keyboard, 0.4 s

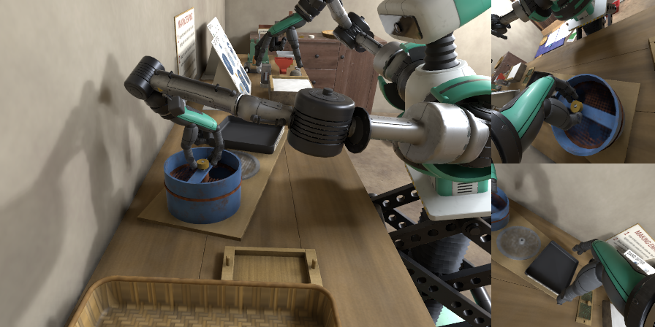R 100 219 1015, 0 100 0, -98 0 18, 96, tips 15 -12 123, 24 105 124, 6 106 125, -10 40 67, -22 39 60. L -87 368 690, -1 100 1, -85 0 -53, 29, tips 15 -25 124, 24 -69 125, 6 -69 125, -10 -40 66, -21 -39 59. Base. Camera 486, 1 48 88, 100 -2 0

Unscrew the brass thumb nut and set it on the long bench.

L> a1 q2 x5 thumb 0 -1 0 index 0 3 0 middle 0 4 1
